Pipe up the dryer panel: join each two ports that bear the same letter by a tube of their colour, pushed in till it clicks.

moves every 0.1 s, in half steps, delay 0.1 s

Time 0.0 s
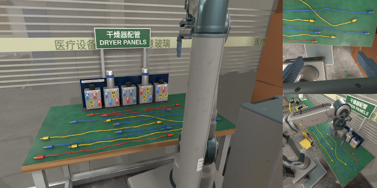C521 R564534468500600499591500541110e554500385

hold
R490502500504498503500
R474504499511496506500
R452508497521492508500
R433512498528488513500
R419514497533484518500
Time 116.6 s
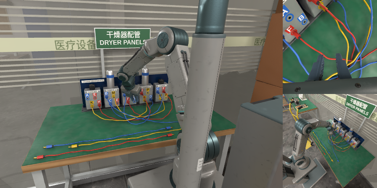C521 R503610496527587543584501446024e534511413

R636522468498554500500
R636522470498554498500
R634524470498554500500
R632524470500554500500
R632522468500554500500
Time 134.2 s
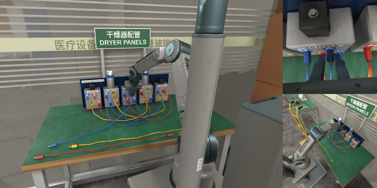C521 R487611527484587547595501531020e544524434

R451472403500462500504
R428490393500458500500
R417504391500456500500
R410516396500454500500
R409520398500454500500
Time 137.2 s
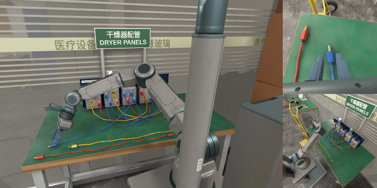C521 R400630419458586473446500584024e509553444

R498524500
R500514500
R500504500
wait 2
R500500500500500500476
hold
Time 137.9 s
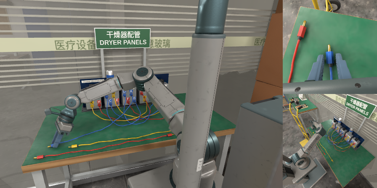C521 R400634419459586471443500582024e507557445

hold
hold
R501488504500506500500
R502468511500518500500
R508456524500530500500
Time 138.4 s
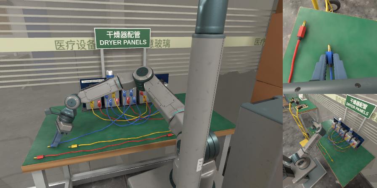C521 R400633419458586472445500583014e508556445

R512458543500540500500
R515466560500548500500
R520474569500552500500e523444474
R521478575500552500500
R520480577500552500500
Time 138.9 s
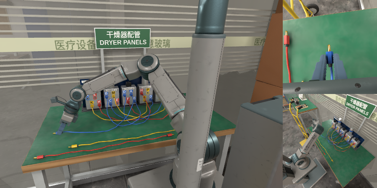C521 R404623434450586493486500599014e515538438

R520480577500554500500
R523480575502554500500
R523480575502552500500
R523480575500552500500
R522480577500554500500
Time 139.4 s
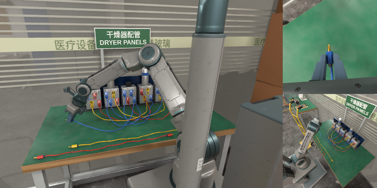C521 R410618455453586518535500594014e514528427

R523482575500554500500
R521480575500554500500
R523482575500554500500e479504490
R522482577500554500500e478512496
R522484579500552500500
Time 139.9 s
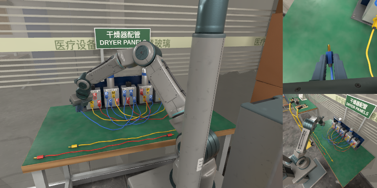C521 R416613476467587538577501564014e508527422

R517488583500548500500
R512494588500542500500
R505504582500532500500
R499510571500520500500
R497508548
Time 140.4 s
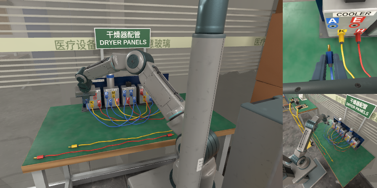C521 R419612498484587547595500531014e500539427

R498504520502502500500
hold
R500498498
hold
R499500504
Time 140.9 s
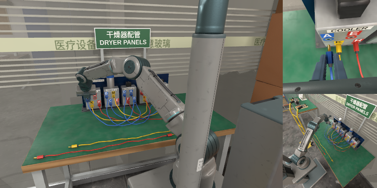C521 R418612503485586548596500529014e499541428

R496498509500502500500
R495500515
R495500517
R497500518
R496500520
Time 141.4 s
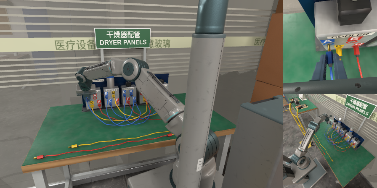C521 R417612506486587548596500528014e497544430

R494500521
R493500525502500500500
R494500523
R493500525
R492500519
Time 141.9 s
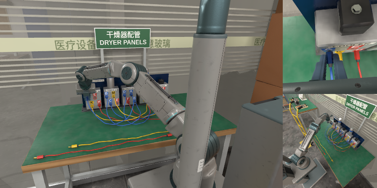C521 R416612509487587547596500528014e495549432

R494500519
R497500514
R499500504
R500500500
R502500500
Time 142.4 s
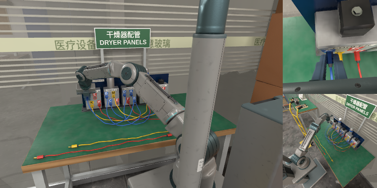C521 R416612509486587548596500528014e496548431

R500500500
hold
hold
R502500500500500498510
R502500500500500500506
hold
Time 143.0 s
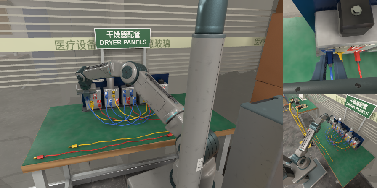C521 R416612509486587548596500528021e496548431

hold
hold
hold
hold
hold
R506480481500494500500
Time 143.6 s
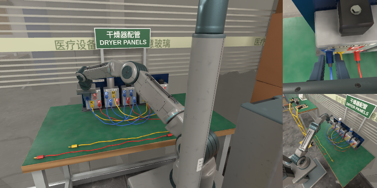C521 R416612509486586548596500528020e496547431

R510462457500484500500
R514456427502470500500
R513472407500458500504e566418474
R511492394500450500500e567430478
R510510390500446500500e561446481
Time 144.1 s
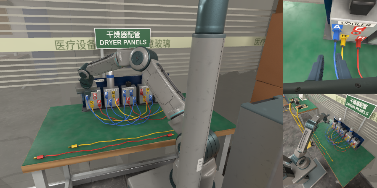C521 R419605489471586542583500556024e510528424

R507522385498446498500e554458486
R509526388498446498500
R508530390498444500500
R509532388498444500500
R509530388498446500500
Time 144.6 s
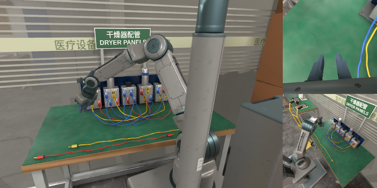C521 R422612458455586523544500590024e523520422

R509528388498446500500
R509530388498444500500
R510530390500446500500e522520535
R508526400500450500500e516524535
R508522414498456500500
